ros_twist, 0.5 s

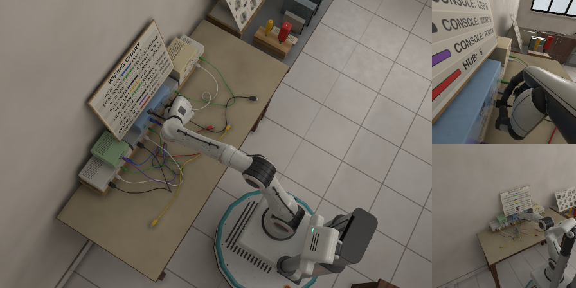R 764 -158 60, 45 -8 -89, -9 -100 5, 4, tips 23 48 154, 28 83 157, 9 64 89, -15 61 80, -31 59 72. Base. Camera 233 501 1973, 13 -31 -94, -85 -52 6

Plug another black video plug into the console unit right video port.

twist: {linear: {x: 0.017, y: 0.000, z: 0.002}, angular: {x: -0.05, y: -0.01, z: -0.08}}
gripper: {position: 0.000}
thumb: {thumb_x: 0.000, thumb_y: 0.005, thumb_z: -0.004}
index: {index_x: 0.003, index_y: -0.006, index_z: -0.004}
middle: {middle_x: 0.000, middle_y: 0.000, middle_z: -0.001}
ring: {ring_x: 0.000, ring_y: 0.000, ring_z: -0.003}
little: {little_x: 0.000, little_y: 0.000, little_z: 0.000}
cmd_vel: {linear: {x: 0.000, y: 0.000}, angular: {z: 0.000}}
